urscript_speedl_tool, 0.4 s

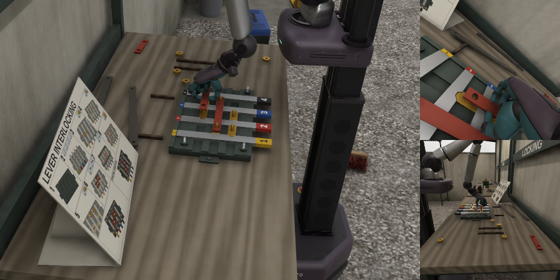R 28 895 1405, 0 100 1, -100 -1 10, 10, tips 17 29 107, 18 64 108, 6 45 63, -10 42 56, -22 42 51. Base. Camera 951, 3 60 80, 100 -5 0

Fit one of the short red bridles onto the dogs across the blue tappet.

speedl(in_tool([-0.003, -0.003, 0.009, -0.03, 0.07, 0.00]), a=5)
rq_move(255)
set_thumb([0.000, 0.000, 0.000])
set_index([0.000, 0.000, 0.000])
set_middle([0.000, 0.000, 0.000])
set_ring([0.000, 0.000, 0.000])
set_little([0.000, 0.000, 0.000])
set_base([0.000, 0.000, -0.003])
